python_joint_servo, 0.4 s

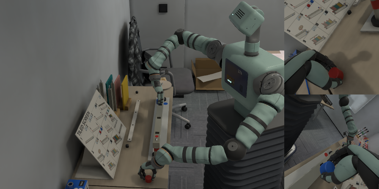R joints 35 89 -47 117 131 -58 -42, 359 -287 196, 1 1 -100, 18 98 1, 25, tips 13 19 104, 18 57 105, 3 57 105. L joints 49 26 -55 63 65 -48 14, 565 81 23, 0 0 -100, -77 64 0, 25, tips 13 -19 105, 18 -56 106, 3 -57 105. Torso joints 331. Base. Camera 936 1208 1146, -26 -83 -49, -94 33 -4
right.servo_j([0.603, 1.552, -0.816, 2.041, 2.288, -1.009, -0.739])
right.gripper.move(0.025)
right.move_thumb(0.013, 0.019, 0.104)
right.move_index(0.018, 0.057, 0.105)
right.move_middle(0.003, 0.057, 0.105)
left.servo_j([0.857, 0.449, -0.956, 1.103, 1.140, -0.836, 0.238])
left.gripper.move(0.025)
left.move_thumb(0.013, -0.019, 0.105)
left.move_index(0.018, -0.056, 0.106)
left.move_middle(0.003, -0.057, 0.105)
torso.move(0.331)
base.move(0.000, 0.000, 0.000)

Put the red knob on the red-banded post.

right.gripper.move(0.010)
right.move_thumb(0.014, 0.034, 0.101)
right.move_index(0.017, 0.047, 0.103)
right.move_middle(0.004, 0.051, 0.104)
left.servo_j([0.881, 0.508, -0.935, 1.231, 1.161, -0.946, 0.339])
left.gripper.move(0.010)
left.move_thumb(0.014, -0.036, 0.100)
left.move_index(0.017, -0.044, 0.102)
left.move_middle(0.004, -0.052, 0.103)
